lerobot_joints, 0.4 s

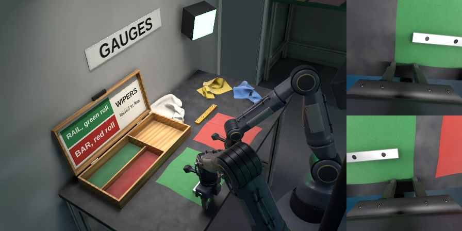R joints -20 29 3 113 -27 50 38, 391 -93 14, 0 0 -100, 6 -100 0, 42. L joints -29 27 -9 116 -20 47 39, 378 102 16, 0 0 -100, 6 -100 0, 43. Torso joints 373. Base. Camera -66 760 1068, 53 -59 -62, -78 -63 -7
{"right_j1.pos": -20.0, "right_j2.pos": 28.9, "right_j3.pos": 2.7, "right_j4.pos": 112.8, "right_j5.pos": -26.5, "right_j6.pos": 49.7, "right_j7.pos": 38.3, "right_grip.pos": 38, "left_j1.pos": -29.0, "left_j2.pos": 26.6, "left_j3.pos": -9.0, "left_j4.pos": 116.0, "left_j5.pos": -20.2, "left_j6.pos": 46.7, "left_j7.pos": 39.2, "left_grip.pos": 39, "t1.pos": 373.0, "forward.pos": 0.0, "left.pos": 0.0, "turn_left.pos": 0.0}

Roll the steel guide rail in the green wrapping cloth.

{"right_j1.pos": -19.8, "right_j2.pos": 29.4, "right_j3.pos": 2.5, "right_j4.pos": 113.1, "right_j5.pos": -26.8, "right_j6.pos": 48.7, "right_j7.pos": 38.4, "right_grip.pos": 38, "left_j1.pos": -28.9, "left_j2.pos": 27.5, "left_j3.pos": -9.1, "left_j4.pos": 116.0, "left_j5.pos": -20.3, "left_j6.pos": 45.9, "left_j7.pos": 39.3, "left_grip.pos": 38, "t1.pos": 372.6, "forward.pos": 0.0, "left.pos": 0.0, "turn_left.pos": 0.0}
